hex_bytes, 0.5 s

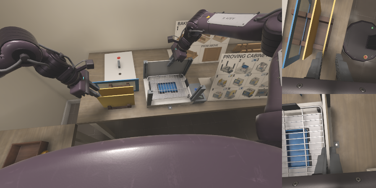R 174 528 517, -36 93 -4, -10 0 100, 4. L -204 453 268, 32 94 9, 24 1 -97, 25. Base. Head -6 60. Camera 688, 0 87 49, 100 0 0

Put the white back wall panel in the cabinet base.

8008107FD7F97FD7FFCC58037FB803800800800C69800800800800800
